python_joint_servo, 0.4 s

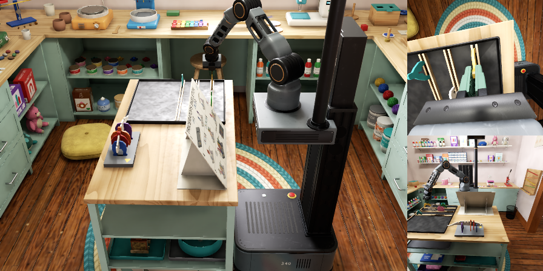R joints 50 46 96 -34 25 -111, 368 -442 880, -1 -37 -93, -100 1 0, 6. Torso joints 536. Base. Camera 362 1639 1879, 2 -83 -56, -100 -2 -1
arm.servo_j([0.880, 0.795, 1.680, -0.585, 0.443, -1.939])
arm.gripper.move(0.006)
torso.move(0.536)
base.move(0.000, 0.000, 0.000)

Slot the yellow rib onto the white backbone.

arm.servo_j([0.880, 0.790, 1.683, -0.583, 0.444, -1.942])
arm.gripper.move(0.003)
